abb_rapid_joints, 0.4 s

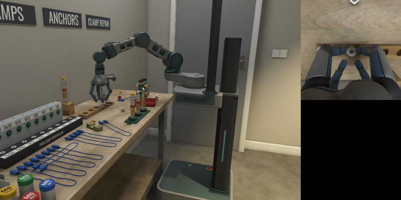R joints 13 -54 52 66 -1 62 -5, 597 289 66, -1 0 -100, 69 72 -1, 42, tips 0 -31 158, 31 0 158, 0 31 158, -30 0 157. Torso joints 587. Base. Camera -162 1585 452, 30 -92 -26, -95 -32 1
MoveAbsJ [13.3,-54.1,52.3,65.7,-0.6,62.3,-4.7], vmax, fine, tool0;
g_MoveTo 42.5;
Set_thumb [0.0,-30.9,157.5];
Set_index [30.5,0.0,157.5];
Set_middle [0.0,30.6,157.7];
Set_ring [-30.0,0.0,157.1];
Set_torso [587.2];
Set_base [0.0,0.0,0.0];

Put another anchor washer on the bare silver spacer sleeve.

MoveAbsJ [14.6,-55.7,55.8,64.3,-0.1,59.9,-4.8], vmax, fine, tool0;
g_MoveTo 42.6;
Set_thumb [0.0,-31.0,157.5];
Set_index [30.6,0.0,157.5];
Set_ring [-30.3,0.0,157.2];
Set_torso [588.1];
Set_base [0.2,0.0,0.0];
